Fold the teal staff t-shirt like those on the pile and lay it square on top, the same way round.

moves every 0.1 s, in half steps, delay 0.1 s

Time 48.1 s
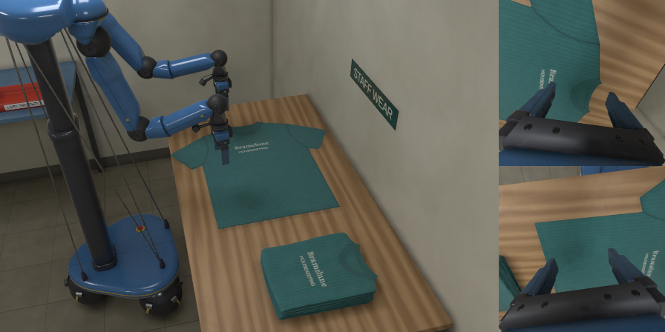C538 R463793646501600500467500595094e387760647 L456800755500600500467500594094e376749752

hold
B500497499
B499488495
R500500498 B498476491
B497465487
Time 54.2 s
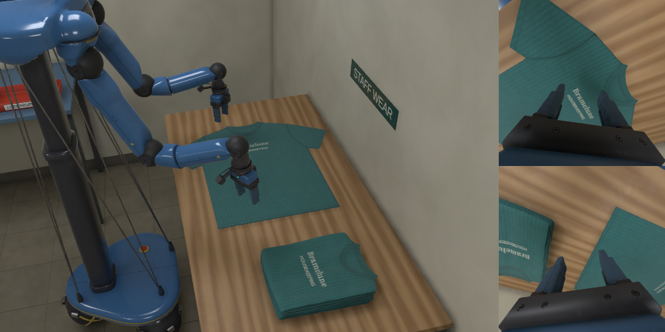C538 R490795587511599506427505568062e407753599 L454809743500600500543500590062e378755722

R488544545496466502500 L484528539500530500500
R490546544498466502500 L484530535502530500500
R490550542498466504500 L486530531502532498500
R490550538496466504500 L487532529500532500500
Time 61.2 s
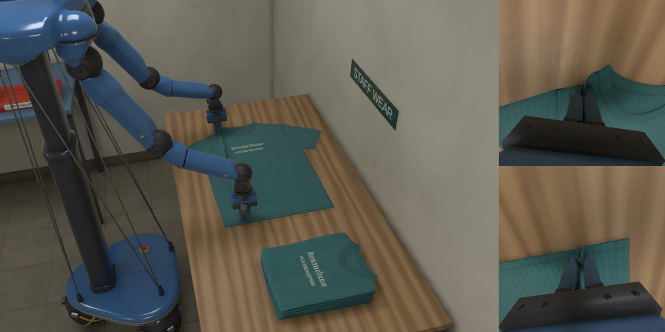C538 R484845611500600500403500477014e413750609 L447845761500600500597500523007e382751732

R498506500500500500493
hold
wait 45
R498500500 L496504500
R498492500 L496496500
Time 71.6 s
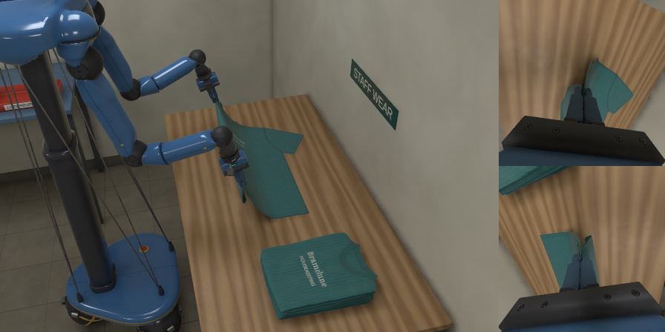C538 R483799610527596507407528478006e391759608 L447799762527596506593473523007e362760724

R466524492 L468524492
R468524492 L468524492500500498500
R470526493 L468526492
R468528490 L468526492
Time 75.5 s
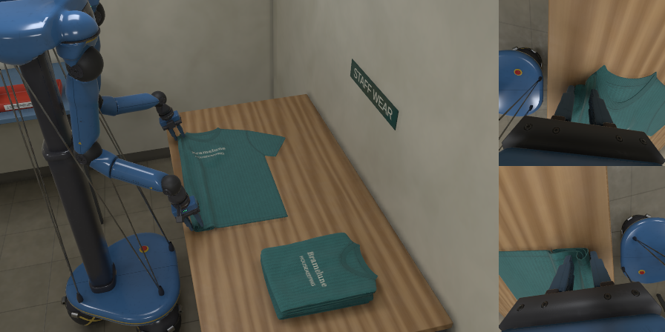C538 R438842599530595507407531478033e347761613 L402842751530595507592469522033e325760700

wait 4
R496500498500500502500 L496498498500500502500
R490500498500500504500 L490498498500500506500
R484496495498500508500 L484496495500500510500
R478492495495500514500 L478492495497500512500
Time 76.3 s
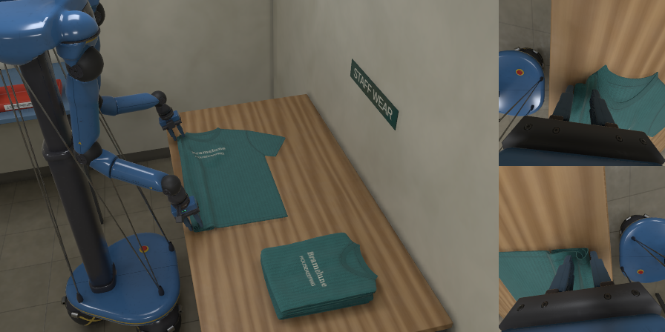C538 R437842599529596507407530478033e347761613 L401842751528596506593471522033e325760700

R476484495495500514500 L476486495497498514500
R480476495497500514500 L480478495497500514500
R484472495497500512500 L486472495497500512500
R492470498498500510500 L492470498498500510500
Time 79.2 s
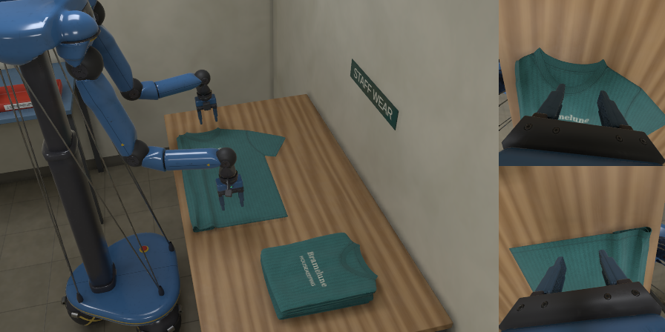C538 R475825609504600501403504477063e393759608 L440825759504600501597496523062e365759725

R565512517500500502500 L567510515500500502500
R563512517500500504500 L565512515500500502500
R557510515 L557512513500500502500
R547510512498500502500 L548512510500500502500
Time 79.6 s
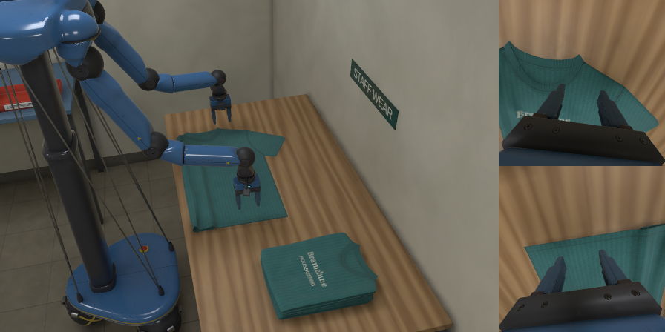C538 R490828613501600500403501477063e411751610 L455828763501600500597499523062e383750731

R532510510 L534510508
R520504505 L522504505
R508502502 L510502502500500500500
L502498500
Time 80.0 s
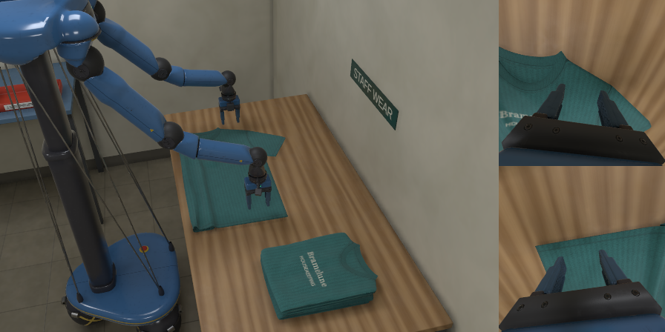C538 R498830615500600499403500477063e424742611 L464830765500600500597500523062e396741736

hold
R500498498
R500500498 L500502500
R500510500e500510500 L500512500e502508502
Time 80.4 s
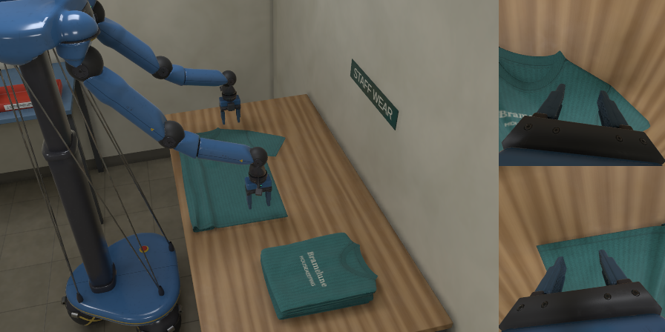C538 R498830615500600499403500477063e424742611 L464830764500600500597500523062e396741736

R500526500e500528500 L500526500e500526500
R500538500e502538500 L500538500e500538502
R500544500e504538500 L500544500e502538502
R500540500e502538500 L500540500e502538502
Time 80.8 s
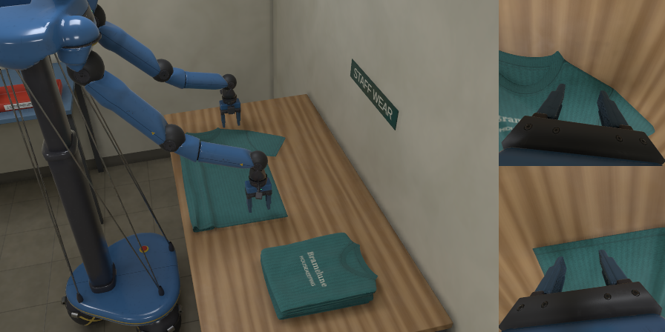C538 R498835615500600499403500477063e424747611 L464836764500600500597500523062e396746736

R500530500e496540500 L500528500e496540500
Re496526500 Le496526498
hold
hold
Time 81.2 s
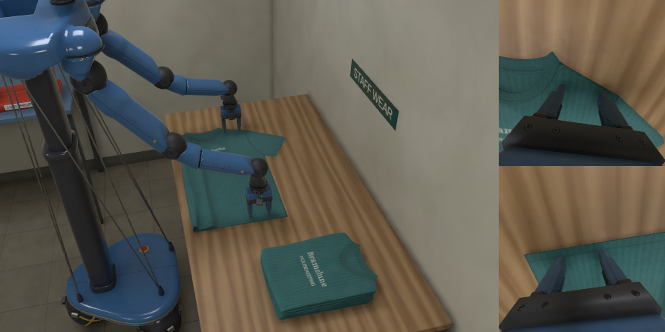C538 R498842615500600499403500477063e423755611 L464842764500600500597500523062e395753736

L498502500
hold
R500502500 L500502500
R500508500 L500508500
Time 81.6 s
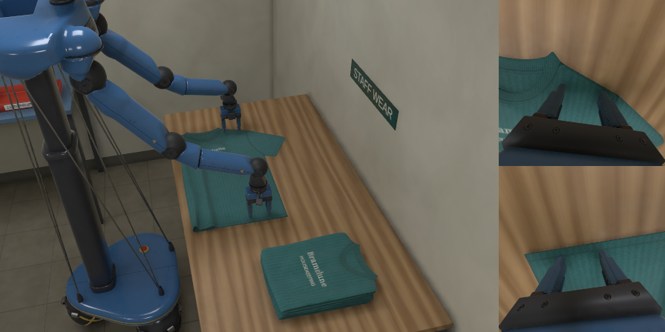C538 R498842615500600499403500477063e424754611 L464842764500600500597500523062e396753736

R500512500 L500516500
R500510500 L500518500
R498506500 L500516500
R498502500 L498512500
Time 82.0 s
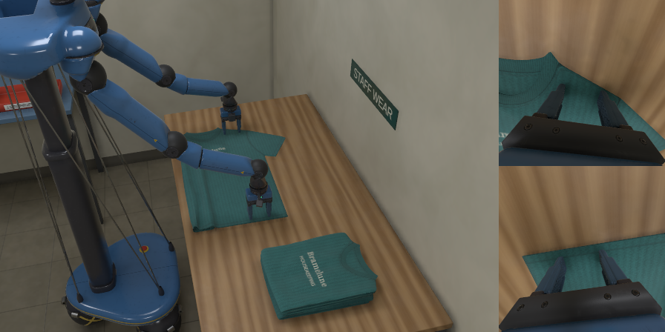C538 R498844615500600499403500477063e425753611 L464845765500600500597500523062e398751737

hold
R502504502 L498508500
hold
R502502502 L498506498
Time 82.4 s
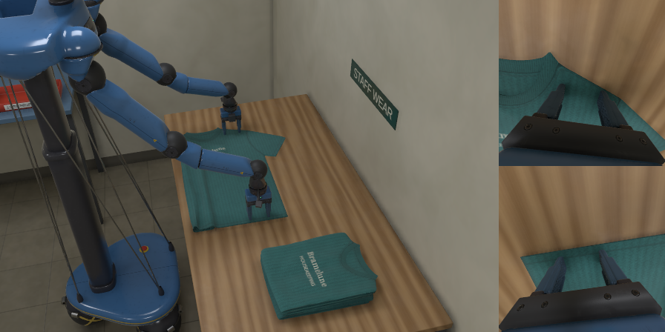C538 R498844614500600500403500477063e425753611 L464845765500600500597500523062e399750737

R502502500
R502504500
hold
hold
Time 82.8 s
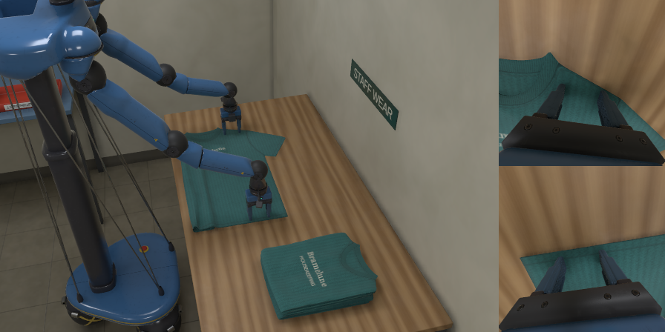C538 R498845615500600500403500477063e426752611 L464845765500600500597500523062e398750737

R500504500
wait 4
R500504500500500500490 L498506500498500500490
R500504500500500500490 L498506500498500500490
R500504500500500500490 L498506498500500502490
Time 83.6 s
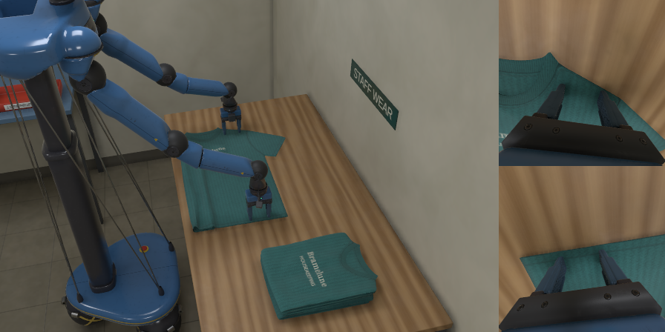C538 R498845615500600500403500477062e426752611 L464845765500600499597500523062e398750737

R500504500500500500490
R500506500500500500490 L498508500500500500490
R500506500500500500490 L498506500500500500490
R500504500500500500490 L496506500500500500490
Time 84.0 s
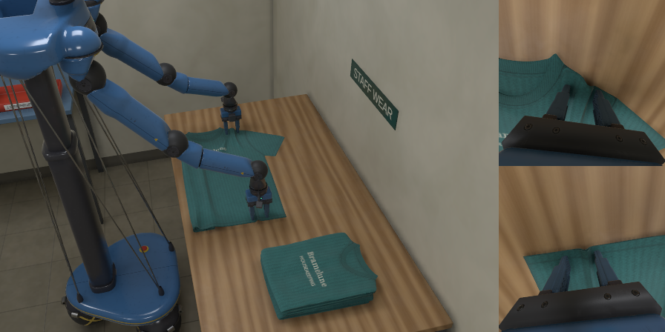C538 R498845615501600500403500477043e426752611 L464845765500600500597500523042e399750737

R500506500500500500490 L498508498500500500490
R500506500500500502490 L498508500500500502490
R498506500500500502490 L498508500500500502490
R500506502500500500490 L500506500500500500490
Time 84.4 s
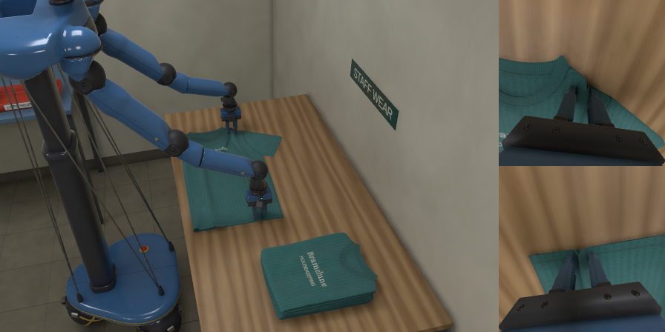C538 R498845615500600500403500477024e427751611 L464845765500600500597501523023e399750737

R500506502500500500490 L498506498500500500490
R498506500500500500491 L496508498500500500492
R496506500500500500493 L498508500500500500493
hold
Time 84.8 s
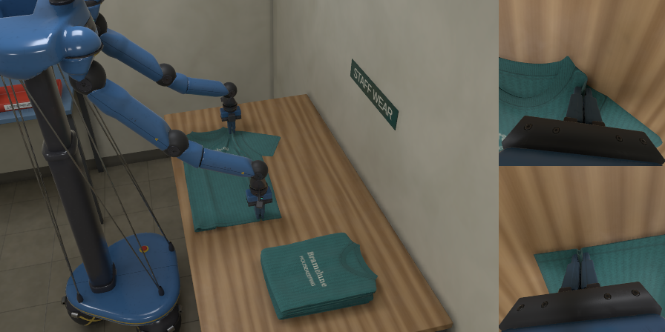C538 R499845615501600500403501477006e426752611 L464845764500600500597500523006e398750737

R498508500
L498506500
hold
R498506500
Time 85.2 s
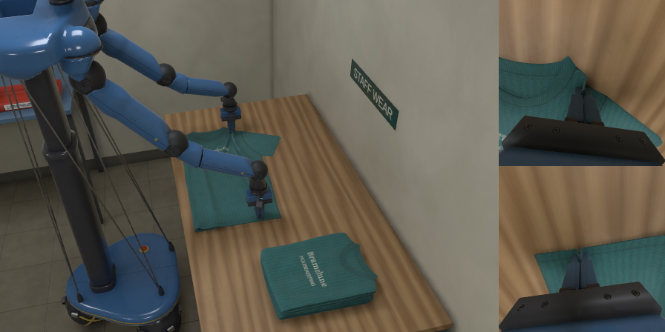C538 R499845615501600500403501477006e426752611 L464845765500600500597500523005e398750737

L498508500
hold
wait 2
L498506500
hold
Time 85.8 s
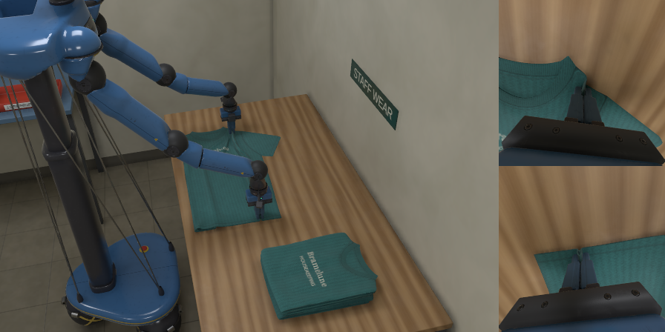C538 R499845615501600500403501477006e426752611 L464845764500600500597500523005e398750737

hold
L498508500
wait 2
L498506500
hold
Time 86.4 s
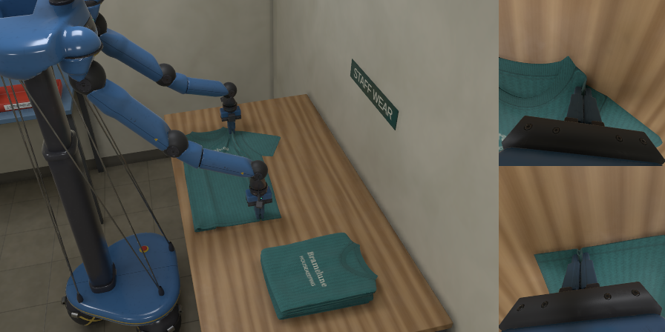C538 R499845615501600500403501477006e426752611 L464845764500600500597500523005e398750737

hold
L498508500
hold
hold
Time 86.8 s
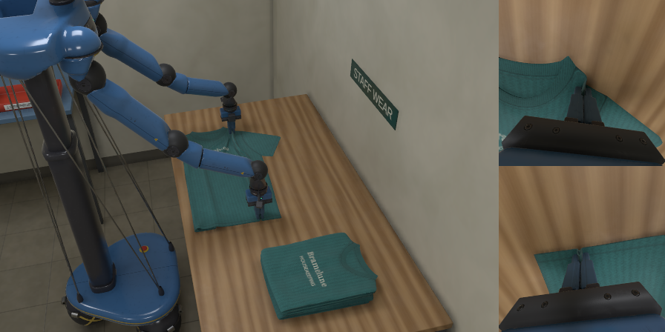C538 R498845615501600500403501477006e426752611 L464845764500600500597500523005e398750737

L498506500
hold
hold
L498508500
hold
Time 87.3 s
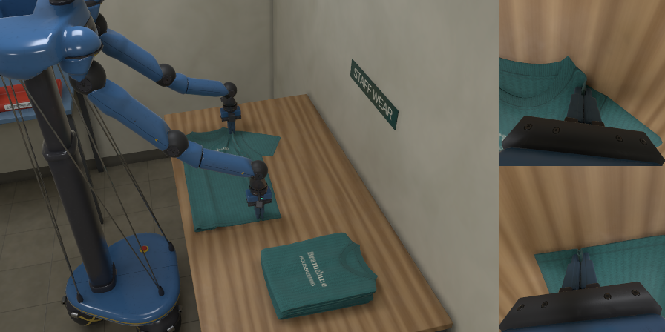C538 R499845615501600500403501477006e426752611 L464845764500600500597500523005e398751737

hold
R498508500 L498506500
hold
R498506500
L500508500
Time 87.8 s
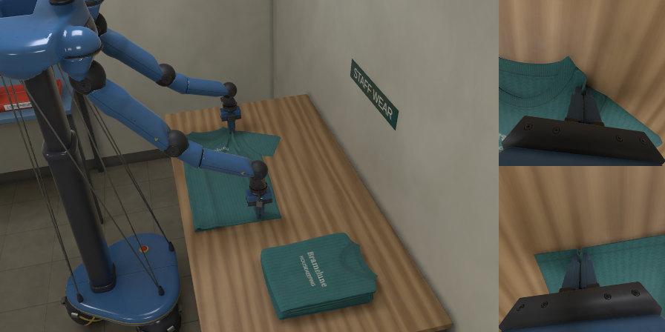C538 R499845615501600500403501477006e426752611 L464845765500600500597500523005e398751737

hold
hold
L498506500
hold
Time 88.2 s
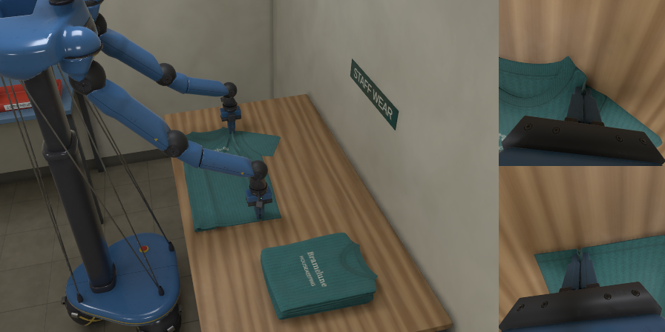C538 R498845615501600500403501477006e426752611 L464845765500600500597500523005e399750737

hold
R498508500 L498508500
hold
R498506500
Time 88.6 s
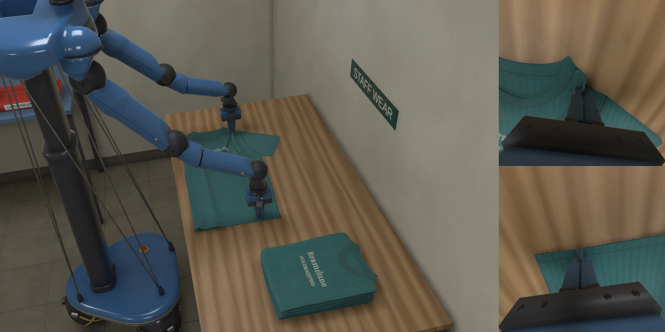C538 R499845615501600500403501477006e426752611 L464845764500600500597500523005e398750737

L500506500
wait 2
R498508500
hold
R498506500
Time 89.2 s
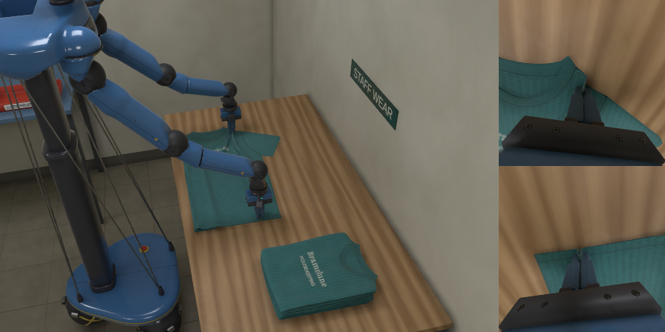C538 R498845615501600500403501477006e426752611 L464845765500600500597500523005e398750737

L498508500
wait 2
R496502500500500502500 L496504500
R492498498 L494498500
R490490496 L490492500
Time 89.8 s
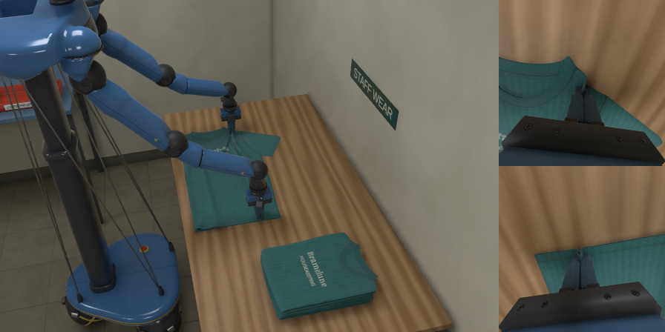C538 R498845615500600500403500477006e426752611 L463845764500600500597500523005e398751737

R488482495502500500500 L486484499502500498500
R484476493502500498500 L482474497
R480472493500500496500 L480470497500500498500
R478468493500500496500 L478466497500500496500
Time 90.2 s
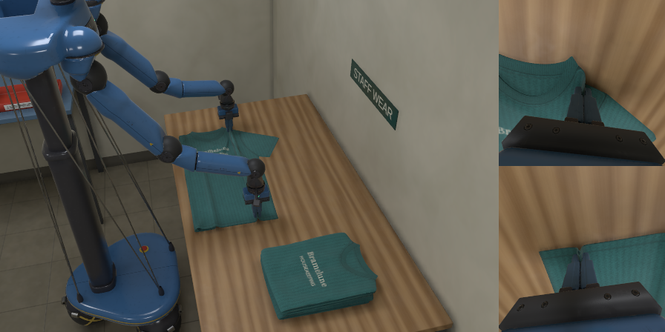C538 R495841613501600501403501477006e420757610 L461841764501600500597499523005e391757734

R478466491 L476466497500500496500
R476464491502500496500 L476466497500500496500
R474464493 L474464497502500496500
R472466493500500496500 L472464495502500496500
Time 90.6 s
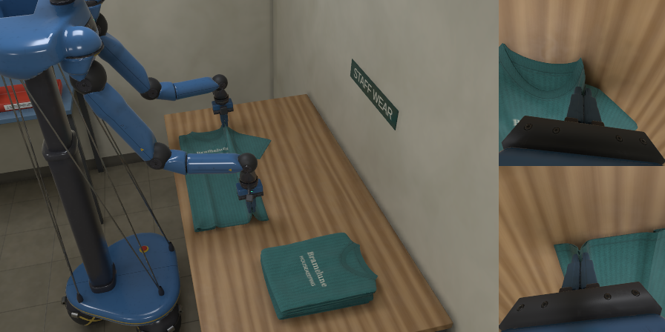C538 R490833612504600502403504477006e410764609 L455833763504600501597495523005e381763731

R472466493500500494500 L472464493500500496500
R472466493 L472466493500500496500
R472464493500500496500 L472466495502500494500
R472466493502500494500 L472466495502500494500
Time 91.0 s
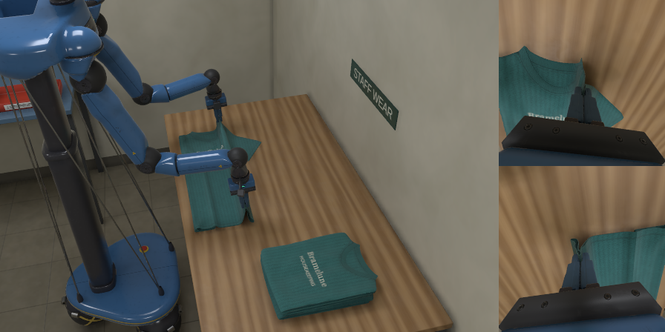C538 R484825610508600502403508477006e401768608 L449825762508600502597492523005e373768728

R472468493502500494500 L472466493500500496500
R472466493500500494500 L470468493500500496500
R470466493500500494500 L470468493502500494500
R470468493502500494500 L470468493502500494500
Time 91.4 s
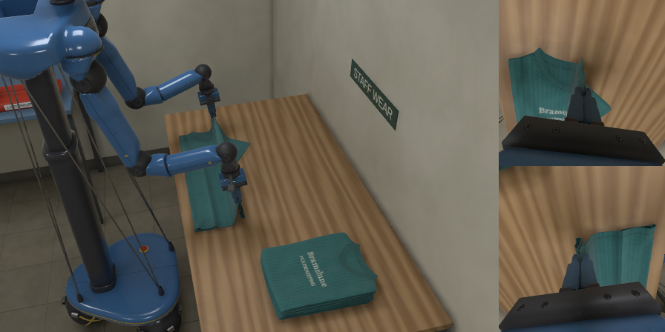C538 R477816609513599503404514477006e390771608 L442816760513599503596486523005e363771724

R470468493502500496500 L468468492500500494500
R470468493500500496500 L468468492500500494500
R470468491500500494500 L470468493502500496500
R468468490502500494500 L470468495502500496500
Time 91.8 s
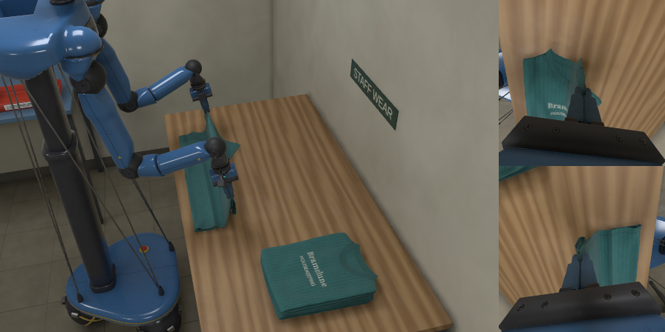C538 R470809607518598504404518477006e383773607 L435809758518598504596482523005e356773721

R468468492502500496500 L468468494502500494500
R468470492500500496500 L468468492
R468470492500500494500 L468470492500500496500
R468470492502500494500 L468470492500500494500
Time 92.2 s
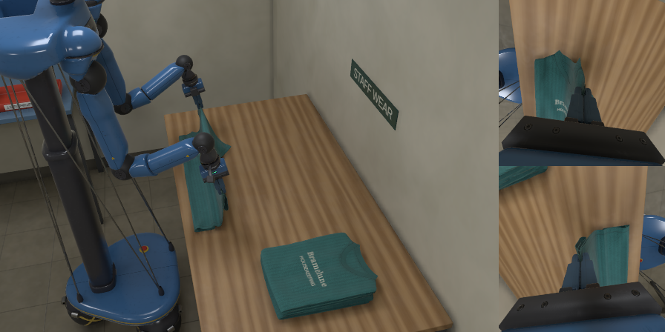C538 R464803606521598505405522477006e378774607 L429803757521598505595479522005e352774719

R468470490502500496500 L466470492502500494500
R466472490500500496500 L466472492502500494500
R466472490500500494500 L466472490
R466472490502500494500 L466472492500500496500
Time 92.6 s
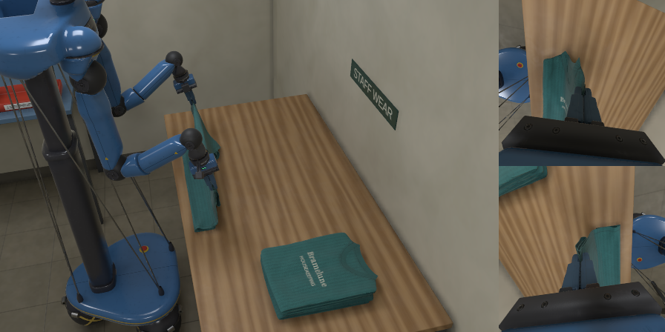C538 R456795603526596506406526478006e369775608 L420795755526596506594474522005e344775715

R464472492502500496500 L464474492500500494500
R464474492500500496500 L464474492502500494500
R466476490500500494500 L466476492502500496500
R470478491 L470478493500500496500
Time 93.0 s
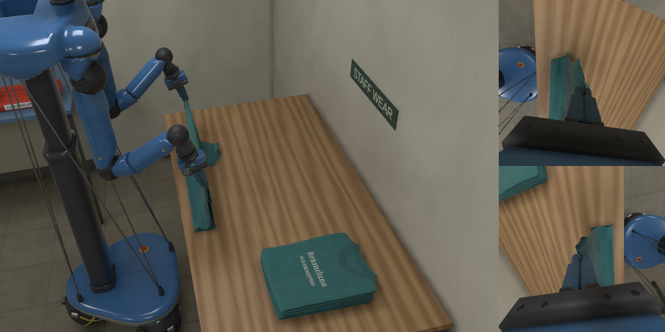C538 R449790602529595507407530478006e365775608 L414790754529595507593470522005e340775712

R472480493500500496500 L472480493500500496500
R476484495500500496500 L476484495502500496500
R480488495 L482488495
R486490495500500498500 L486492497500500498500
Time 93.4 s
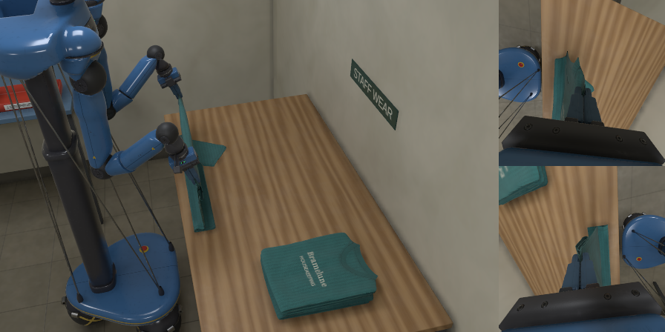C538 R443786601532594508408533478006e359774610 L408786752532594508592467522005e335774709

R492494498 L490494500
R496498500 L494496500
hold
hold
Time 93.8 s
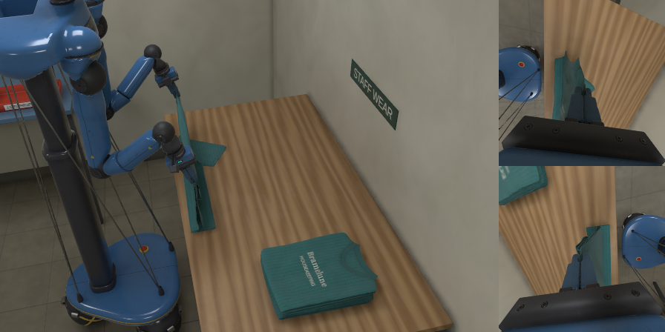C538 R441785600533594508408534478006e357774610 L406785752533594508592466522005e334774707

hold
hold
hold
hold
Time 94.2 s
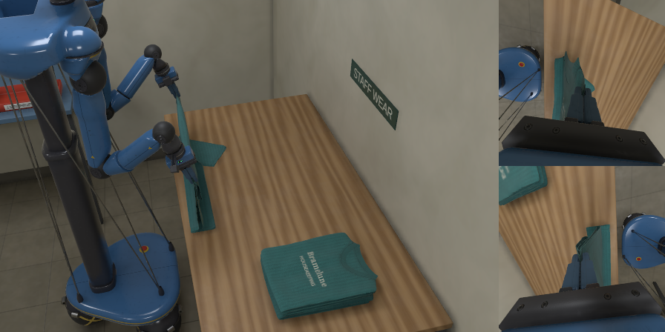C538 R441785600533594508408533478006e357774610 L406785752533594508592466522005e334774707

hold
hold
hold
hold
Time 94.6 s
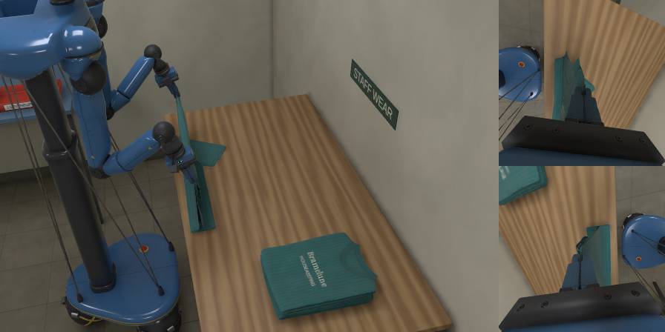C538 R441785600533594508408533478006e357774610 L406785752533594508592466522005e334774707

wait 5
R500502498 L502502500
R502508498502500500500 L504508502
R504512500 L506512502
R508514500 L506514502500498502500
R510518500498502502500 L510516502500498504500
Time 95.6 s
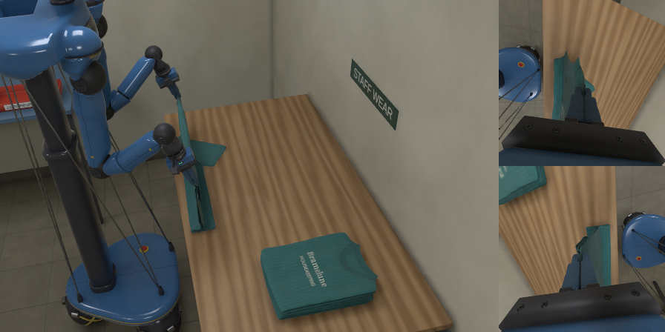C538 R442787600532594509408534478006e357774610 L407787752533594507592466522005e333774707

R512522503498502504500 L514520505500500504500
R516522505498500504500 L518522507500500504500
R520524503498500506500 L520524505500500504500
R524524505500500506500 L524524505498500506500
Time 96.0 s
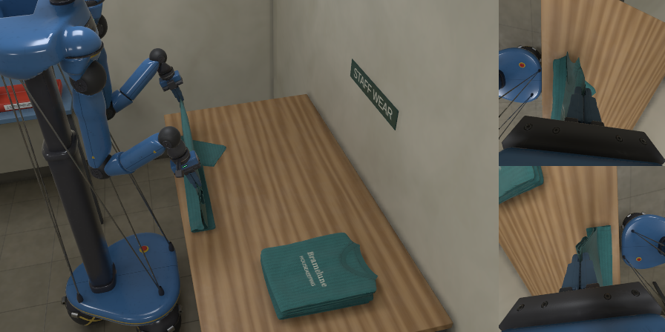C538 R444791601530595507407531478006e358774610 L410791753530595507593469522005e335774709

R528522507500500506500 L528522507498500508500
R530520507498500508500 L530520507500500508500
R530520507498500508500 L530520507500500506500
R530522505498500508500 L528522509498500506500
